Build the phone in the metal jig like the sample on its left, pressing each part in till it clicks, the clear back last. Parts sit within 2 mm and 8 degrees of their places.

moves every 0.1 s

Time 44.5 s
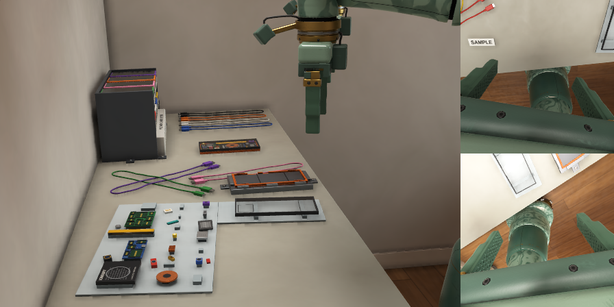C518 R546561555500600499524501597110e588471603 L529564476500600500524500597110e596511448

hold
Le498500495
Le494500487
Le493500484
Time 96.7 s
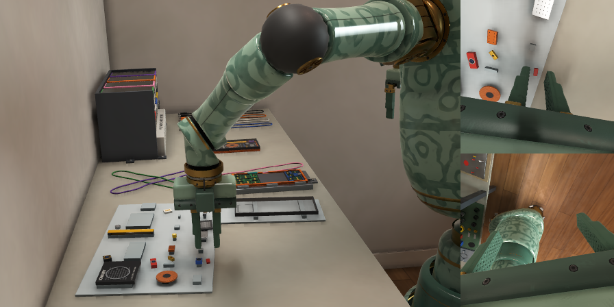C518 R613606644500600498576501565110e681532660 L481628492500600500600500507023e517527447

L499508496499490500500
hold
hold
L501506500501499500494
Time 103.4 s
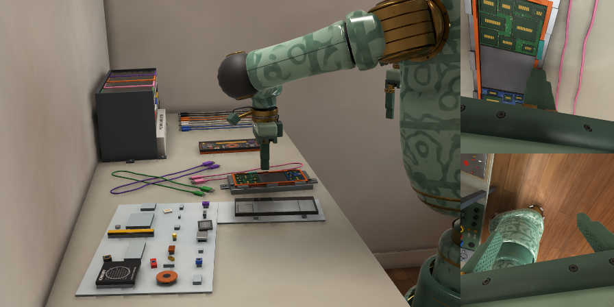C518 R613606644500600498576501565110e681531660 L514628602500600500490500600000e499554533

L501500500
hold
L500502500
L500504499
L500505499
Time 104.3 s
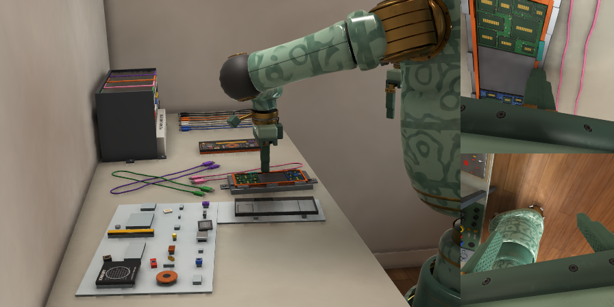C518 R613606644500600499576501565110e681531660 L514630602500600500490500600000e500555533

hold
hold
L500513500
L500515500
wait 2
L500517500
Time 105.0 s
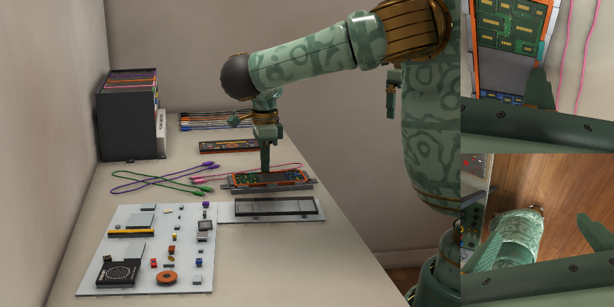C518 R614606644500600499576501565110e681531660 L514630602499600500490500600000e500555534

L500518500
hold
hold
L500509500
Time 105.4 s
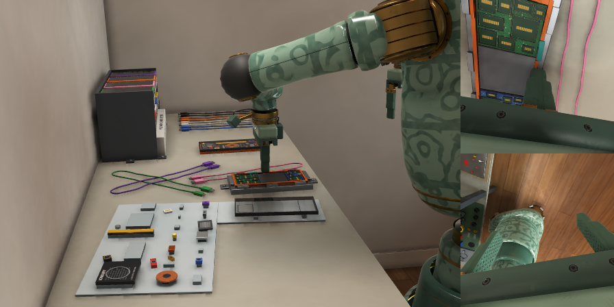C518 R614606644500600499576501565110e681531660 L514630602499600500490500600000e500555534

L500500500
L500494500
L500490500501500500523
L499489497
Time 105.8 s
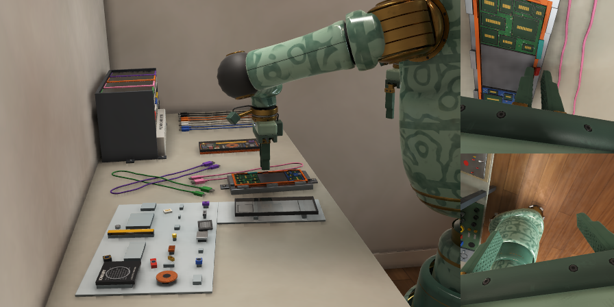C518 R613606644500600498576501565110e681532660 L514627602500600500490500600022e499554533

L498491496
L498495498
hold
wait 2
L501500500500501500500
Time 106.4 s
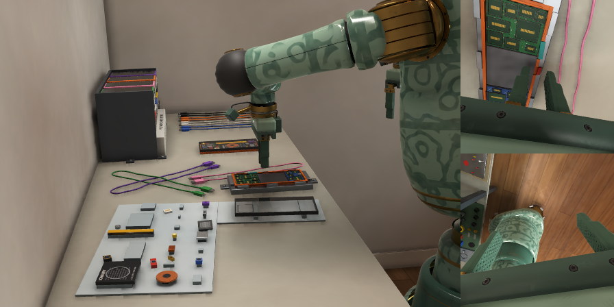C518 R613606644500600498576501565110e681531660 L513625601500600500490500600023e498552532

L501500500500504500503
L500500500500510500500
L500500500500516500500
L501500501500518500500
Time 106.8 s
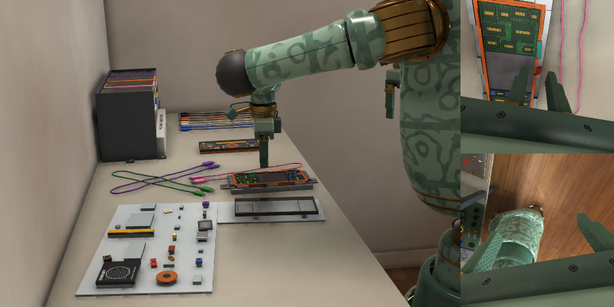C518 R613606644500600498576501565110e681531660 L514625601500600500505500600026e498553532

L501500501500518500500
L500500501500518500500
L500500501500518500500
L501500501500518500500
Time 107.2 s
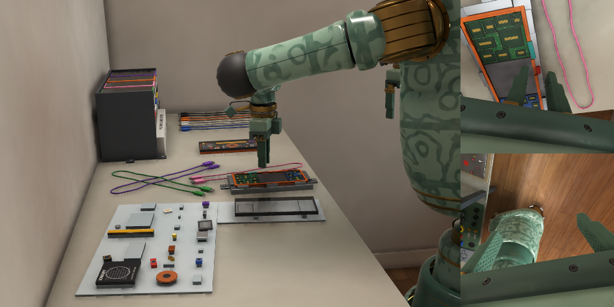C518 R613606644500600498576501565110e681531660 L514625602500600500532500595026e499554532

L501500501500518500500
L501501501500518500500
L501501501500518500500
L500500501500518500500
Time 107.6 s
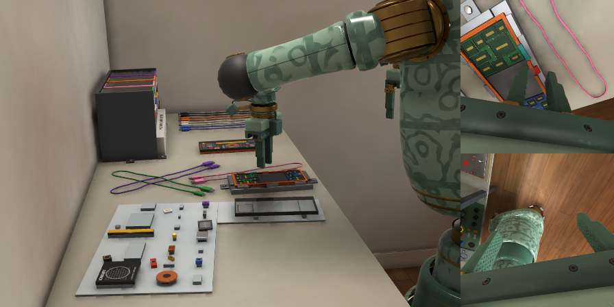C518 R613606644500600498576501565110e681531660 L514626602500600500557500582026e499555533

L500500501500518500500
L501500501500518500500
L500500501501518500500
L500500501501517500500
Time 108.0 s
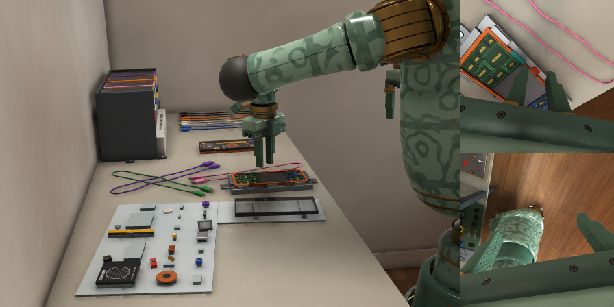C518 R613606644500600498576501565110e681531660 L514626603500600500576500566026e500556533

L500500501500518501500
L501500501500518501500
L501500501500518500500
L501500501500518500500
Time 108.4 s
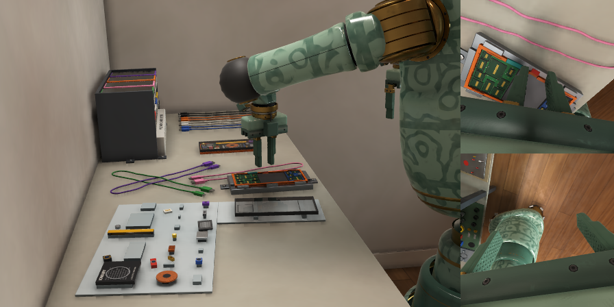C518 R613606644500600498576501565110e681531660 L514626604499600500592500539026e500557533

L500500501500518500500
L500500500500518500500
L501500500500517500500
L501499500500511500500
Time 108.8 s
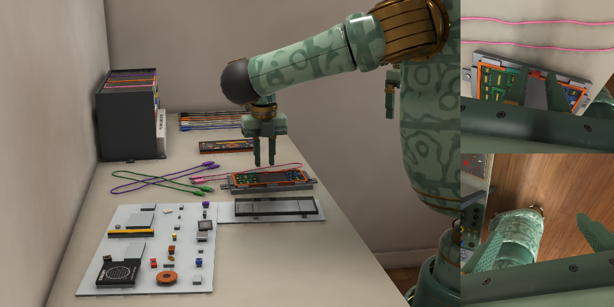C518 R613606644500600498576501565110e681531660 L514626604500600500599500516026e500557533

hold
hold
L500500500
L500501500500499500493
L500504500
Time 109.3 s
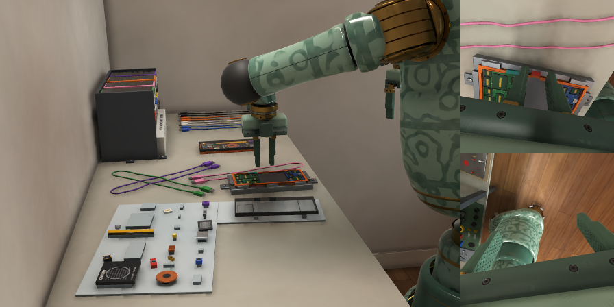C518 R613606644500600498576501565110e681531660 L514626604500600500599500510026e501558534

L501508499
L501509499
L500509500
L500506500
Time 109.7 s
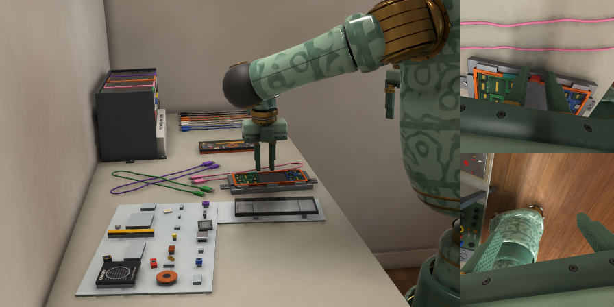C518 R613606644500600498576501565110e681531660 L514630604500600500599500511019e501560534

L500503500
hold
L500500499
L500500499500500500491
